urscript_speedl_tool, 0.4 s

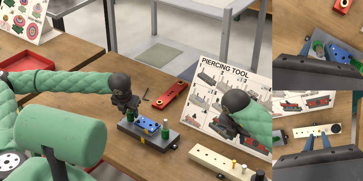R 307 968 1025, 17 95 25, 83 0 -56, 26. L -72 1080 1318, 14 95 29, 90 0 -43, 46. Camera 1149, -3 59 81, 100 4 0

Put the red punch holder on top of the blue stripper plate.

speedl(in_tool([0.000, 0.000, 0.000, 0.00, 0.00, 0.00]), a=5) # right
rq_move(194) # right
speedl(in_tool([0.012, -0.001, -0.030, 0.00, 0.00, 0.00]), a=5) # left
rq_move(148) # left
